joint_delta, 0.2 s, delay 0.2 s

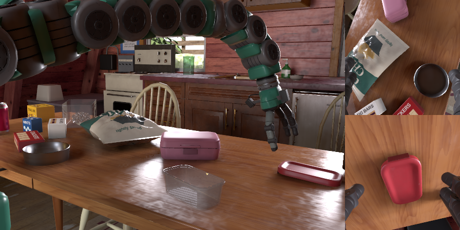R joints 4 24 13 4 -21 26 -13, 762 -617 102, 6 -30 -95, 96 -24 13, 109, tips 0 -64 146, 12 62 147, -12 62 147. L joints -12 2 12 27 0 13 6, 582 53 327, 37 -44 -82, -93 -12 -35, 126, tips 0 75 145, 12 -74 147, -12 -74 147. Camera -184 -720 321, 89 42 -17, 43 -90 1

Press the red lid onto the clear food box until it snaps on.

R562538458450494540407501t500500500i500500500m500500500
